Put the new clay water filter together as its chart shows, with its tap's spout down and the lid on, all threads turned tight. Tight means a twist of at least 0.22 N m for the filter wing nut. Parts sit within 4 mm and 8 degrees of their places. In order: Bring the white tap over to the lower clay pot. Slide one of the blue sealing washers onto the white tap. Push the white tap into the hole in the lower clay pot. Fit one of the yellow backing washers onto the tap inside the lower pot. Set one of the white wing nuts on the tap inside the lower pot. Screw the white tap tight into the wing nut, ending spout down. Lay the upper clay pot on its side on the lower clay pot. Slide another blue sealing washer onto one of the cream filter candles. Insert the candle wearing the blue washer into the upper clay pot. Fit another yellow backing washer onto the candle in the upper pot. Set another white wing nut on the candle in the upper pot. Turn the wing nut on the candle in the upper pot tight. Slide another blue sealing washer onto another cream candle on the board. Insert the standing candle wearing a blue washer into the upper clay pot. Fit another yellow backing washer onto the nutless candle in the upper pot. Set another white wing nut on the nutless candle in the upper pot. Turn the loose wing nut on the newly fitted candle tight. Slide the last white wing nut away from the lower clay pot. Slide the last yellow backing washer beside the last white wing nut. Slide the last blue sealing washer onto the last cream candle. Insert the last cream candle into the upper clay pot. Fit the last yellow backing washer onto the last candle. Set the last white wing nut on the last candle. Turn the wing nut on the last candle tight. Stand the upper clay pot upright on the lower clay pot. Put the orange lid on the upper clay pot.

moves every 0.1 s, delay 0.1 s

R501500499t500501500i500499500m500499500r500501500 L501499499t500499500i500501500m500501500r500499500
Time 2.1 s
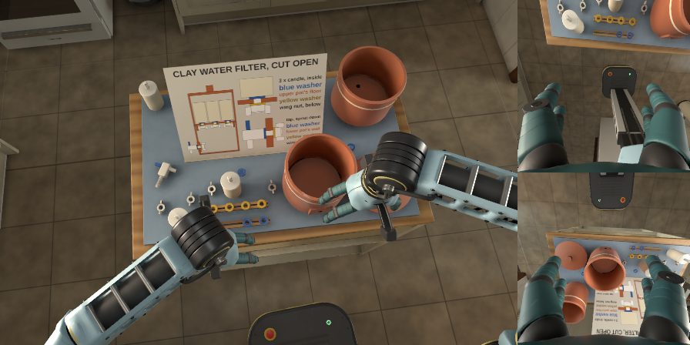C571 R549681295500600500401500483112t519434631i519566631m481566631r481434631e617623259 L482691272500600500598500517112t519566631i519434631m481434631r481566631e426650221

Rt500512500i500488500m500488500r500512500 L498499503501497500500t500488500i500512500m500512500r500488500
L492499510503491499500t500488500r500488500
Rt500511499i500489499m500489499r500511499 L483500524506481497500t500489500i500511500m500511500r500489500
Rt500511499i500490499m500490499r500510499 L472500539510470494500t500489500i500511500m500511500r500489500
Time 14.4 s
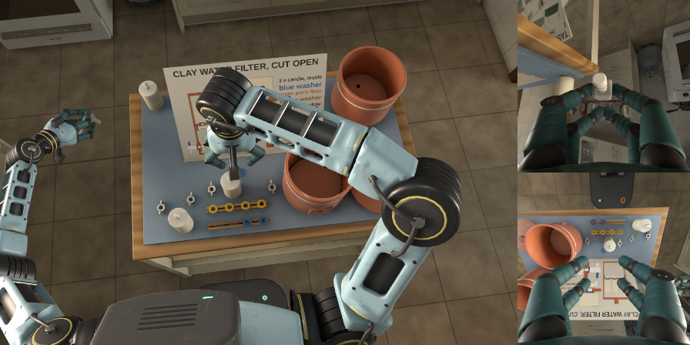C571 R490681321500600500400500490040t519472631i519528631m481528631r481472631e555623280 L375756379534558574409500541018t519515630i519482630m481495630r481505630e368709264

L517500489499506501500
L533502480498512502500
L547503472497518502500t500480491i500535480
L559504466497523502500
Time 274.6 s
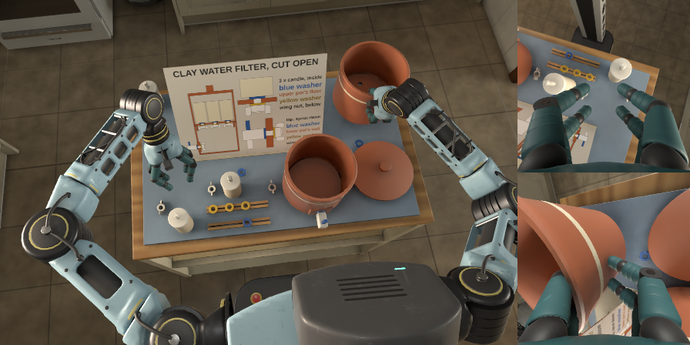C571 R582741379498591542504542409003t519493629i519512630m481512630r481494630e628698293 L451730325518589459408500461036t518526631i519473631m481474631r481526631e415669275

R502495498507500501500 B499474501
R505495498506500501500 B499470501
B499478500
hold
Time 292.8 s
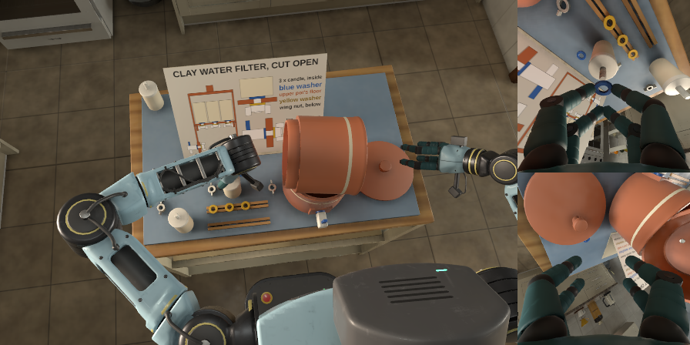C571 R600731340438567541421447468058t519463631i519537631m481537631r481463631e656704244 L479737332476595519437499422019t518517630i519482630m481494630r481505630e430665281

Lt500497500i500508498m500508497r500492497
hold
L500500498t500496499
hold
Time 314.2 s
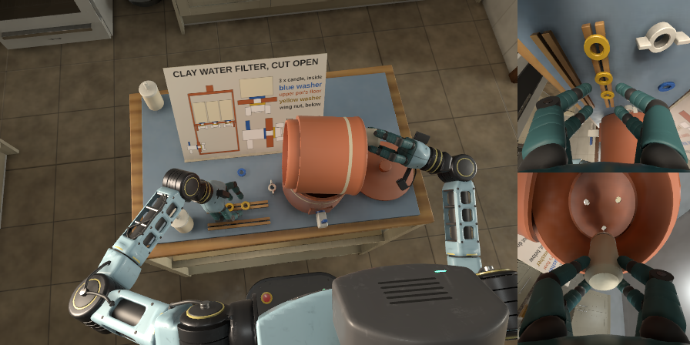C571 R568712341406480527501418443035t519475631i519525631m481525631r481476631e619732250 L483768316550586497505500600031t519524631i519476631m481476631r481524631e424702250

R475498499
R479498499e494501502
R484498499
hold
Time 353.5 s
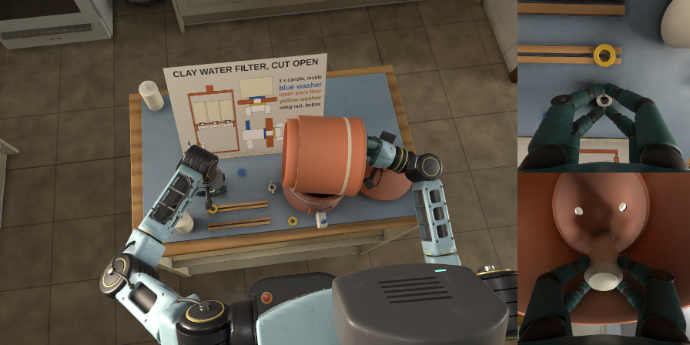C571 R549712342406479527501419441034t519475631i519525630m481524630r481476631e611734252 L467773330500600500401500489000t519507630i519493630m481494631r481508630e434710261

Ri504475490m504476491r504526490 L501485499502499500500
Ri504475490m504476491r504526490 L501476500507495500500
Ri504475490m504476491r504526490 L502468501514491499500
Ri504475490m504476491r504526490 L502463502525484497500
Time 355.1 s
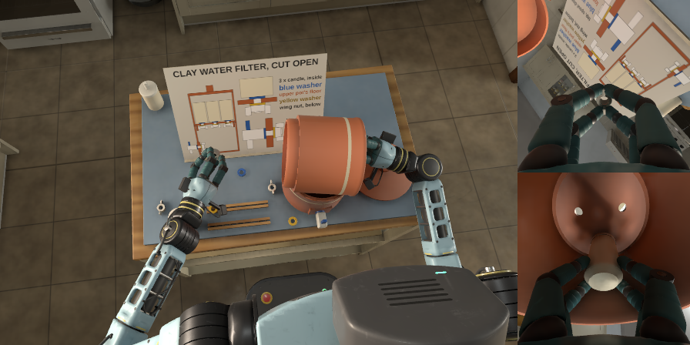C571 R549712341406479527501420441034t519475631i519525630m481524630r481476631e611734252 L474727338535512593438577513000t518507629i519493630m481494631r481508630e430707216

Ri504475490m504476491r504526490 L530478508519544481500e494509552
Ri504475490m504476491r504526490 L534479510511549486500
Ri504475490m504476491r504526490 L535480510503551491500
Rt499519494i504471488m504472489r504529488 L535479510494552498500
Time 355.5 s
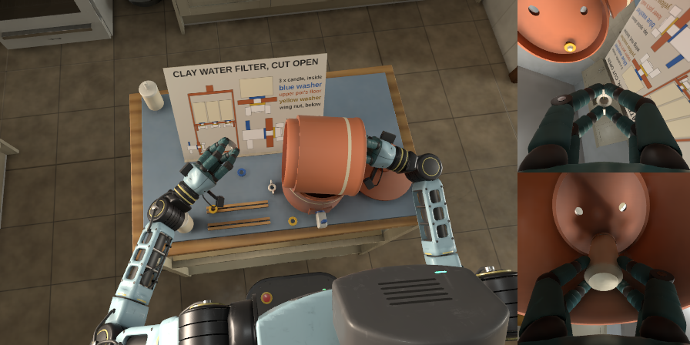C571 R549712342406479527501419441034t519475631i519525630m481524630r481476631e611734252 L485719341573483566472581552000t519507629i519493630m481494631r481508630e430712228

Rt499518495i504473489m504474490r504527489 L535479510488552504500
Ri504473489m504474490r504527489 L535479510483548510500
Rt499520493i503470486m504471487r503531486 L536481509481543513500
Rt499522492i503467484m503468485r503534484 L535484507484533514500
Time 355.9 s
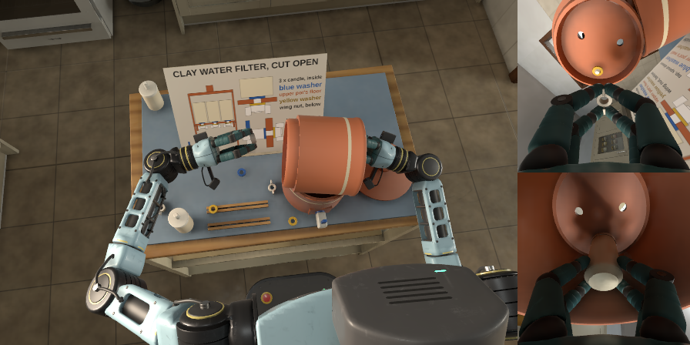C571 R549712342406479527501419441034t519475631i519525630m481524630r481476631e611734252 L497713343597489520499587550000t519507629i519493630m481494631r481508630e429707254

Ri503467484m503468485r503534484 L533489504488523511500
Rt499516496i504475490m504476491r504526490 L527493501494513507500
Ri504475490m504476491r504526490 L520496499497506504500
Ri504475490m504476491r504526490 L512498498
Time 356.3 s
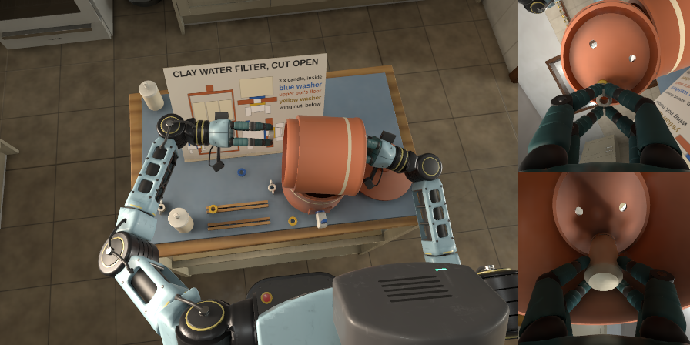C571 R549712342406479527502419441034t519475631i519525630m481524630r481476631e611734251 L507710344600501495501592538000t519507629i519493630m481494631r481508630e435702272

Rt499517495i504475490m504476491r504526490
Ri504475490m504476491r504526490
Ri504475490m504476491r504526490
Ri504475490m504476491r504526490
Ri504475490m504476491r504526490 L500499499
Ri504475490m504476491r504526490 L501499499
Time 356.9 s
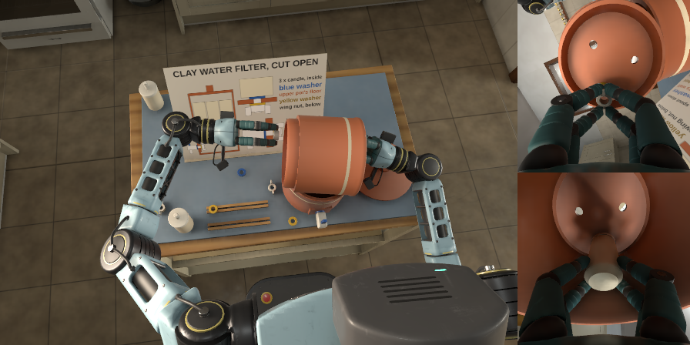C571 R549712342406479527501419441034t519475631i519525630m481524630r481475631e611734251 L509710344600503494500593538000t519507629i519493630m481494631r481508630e436702273

Ri504475490m504476491r504526490 L503498499
Ri504475490m504476491r504526490 L505497499
Ri504475490m504476491r504526490 L507498499
Ri504475490m504476491r504526490 L508498498i500528481r500470480
Ri504475490m504476491r504526490 L508499498
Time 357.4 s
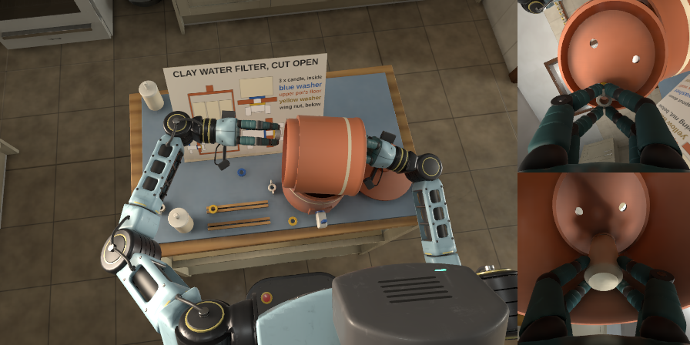C571 R549712342406479527501419441034t519475631i519525630m481524630r481475631e611734251 L510710344600503494500593538000t519507629i519493630m481494631r481508630e436702273

Ri504475490m504476491r504526490 L508499498
Ri504475490m504476491r504526490 L508500498
Ri504475490m504476491r504526490 L508500498
Ri504475490m504476491r504526490 L507500498
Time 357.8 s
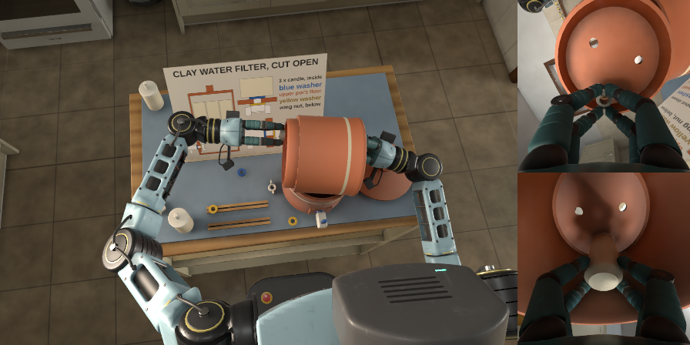C571 R549712342406479527501419441034t519475631i519525630m481524630r481475631e611734251 L513710344600502494500593538000t519507629i519493630m481494631r481508630e437703274

Ri504475490m504476491r504526490 L507499498
Ri504475490m504476491r504526490 L506499499t499484492
Ri504475490m504476491r504526490 L506499499
Ri504475490m504476491r504526490 L506500499
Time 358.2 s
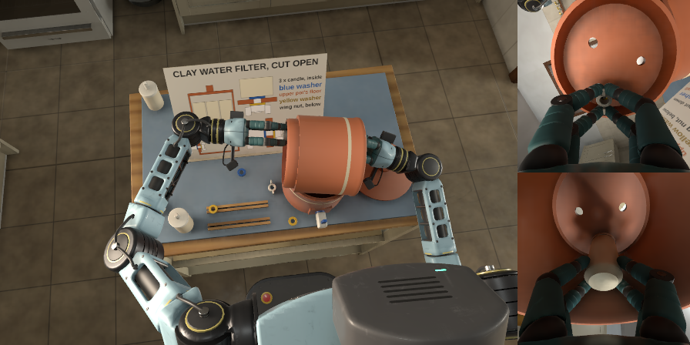C571 R549712342406479527501419441034t519475631i519525630m481524630r481475631e611734251 L515710344600502494500593538000t519507629i519493630m481494631r481508630e437703274

Ri504475490m504476491r504526490 L507500498
Ri504475490m504476491r504526490 L507500498
Ri504475490m504476491r504526490 L506500498
Ri504475490m504476491r504526490
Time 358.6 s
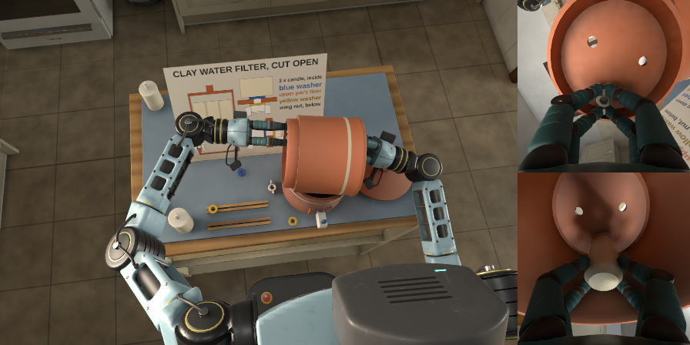C571 R549712342406479527501419441034t519475631i519525630m481524630r481476631e611734251 L517710344600502494500593538000t519507630i519493630m481494631r481508630e438703274

R500500499500500500500t499519494i504472488m504472489r504529488 L500500499
Ri504472488m504472489r504529488
Ri504472488m504472489r504529488
R500499499i504472488m504473489r504529488
Ri504472488m504473489r504529488
Ri504472488m504472489r504529488
Rt499517495i504475490m504476491r504526490
Ri504475490m504476491r504526490
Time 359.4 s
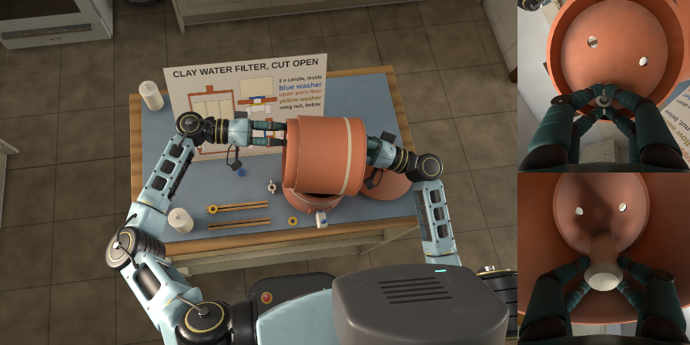C571 R549712341406479527501419441034t519475631i519525630m481524630r481476631e612734251 L517710344600502494500593538000t519507630i519493630m481494631r481508630e438703274

Ri504475490m504476491r504526490 L501500499511500499500
Ri504475490m504476491r504526490 L501500498533501498500
Rt499518495i504473489m504474490r504527489 L501500498556501497500
Rt499520493i504470486m504471487r504531486 L501500498570501496500
Rt499523492i504467484m504468485r504534484 L501500498576501496500
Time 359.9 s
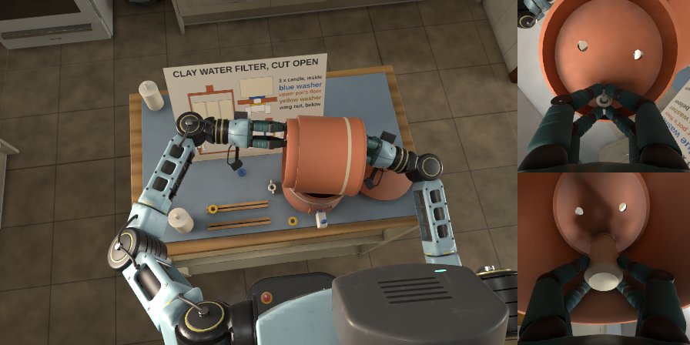C571 R549712341406479527501419441034t519475631i519525630m481524630r481476631e612734251 L517710343600502494502579561000t519507630i519493630m481494631r481508630e439705274

Rt499524491i504465483m504466484r504535482 L501501498577502495500
Ri504465483m504466484r504535482 L500501498567501496500
Rt499523492i504465483m504466484r504535483 L498501499545501497500
Ri504465483m504466484r504535483 L497500499
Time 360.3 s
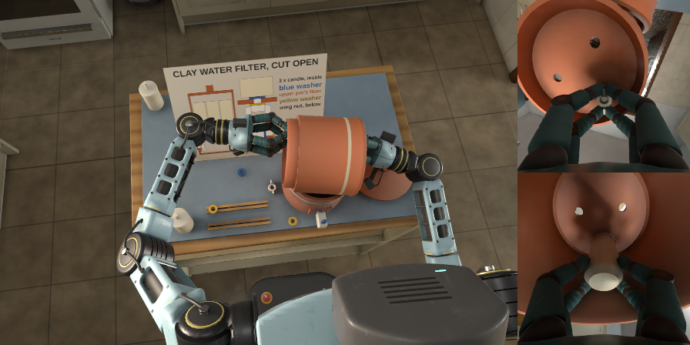C571 R549712341406479527501419441034t519475631i519525630m481524630r481476630e612734251 L517710343600502494506508599000t519507630i519493630m481494631r481508630e442709273

Ri504465483m504466484r504535483 L497500499
Ri504465483m504466484r504535483 L497500499
Ri504465483m504466484r504535483
Ri504465483m504466484r504535483
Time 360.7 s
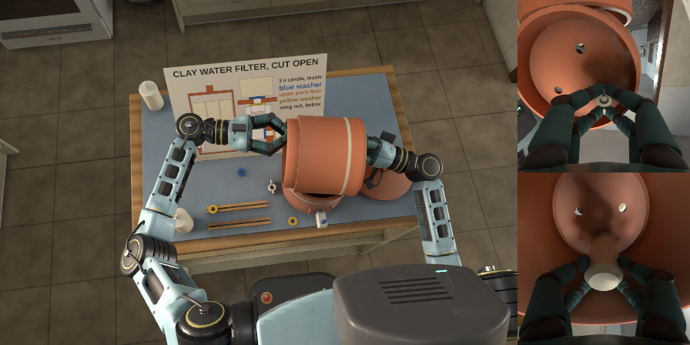C571 R549712341406479527501420441034t519475631i519525630m481524630r481476630e612734252 L517710343600502494507488599000t518507630i519493630m481494631r481508630e443710272

Ri504465483m504466484r504535483
Ri504465483m504466484r504535483 L500500499500500500500
Ri504465483m504466484r504535483
Ri504465483m504466484r504535483
Ri504465483m504466484r504535483
Ri504465483m504466484r504535483 L500499499500500500500
Ri504465483m504466484r504535483
Ri504465483m504466484r504535483
Ri504465483m504466484r504535483
Ri504465483m504466484r504535483
Rt499517495i504473489m504474490r504528489 L500500499t500492496i500515492m500515492r500484491
Rt499516496i504475490m504476491r504525490 Lt500499500i500499500m500501500r500501500
Ri504475490m504476491r504525490 Lt500502500i500498500m500498500r500502500
Rt499516495i504475490m504476491r504526490 Lt500503500i500497500m500497500r500502500
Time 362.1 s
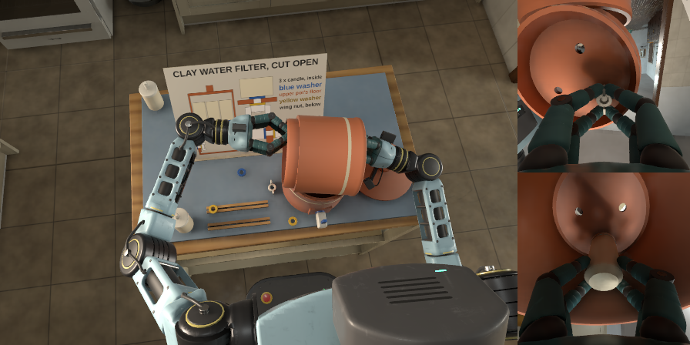C571 R549712341406479527501419441034t519475631i519525630m481524630r481476631e612734252 L517710343600503494507488599000t519508630i519492630m481494631r481509631e443710272

Ri504475490m504476491r504526490
Ri504475490m504476491r504526490
Ri504475490m504476491r504526490 L498499499
Ri504475490m504476491r504526490 L493499499498499499500t500499500
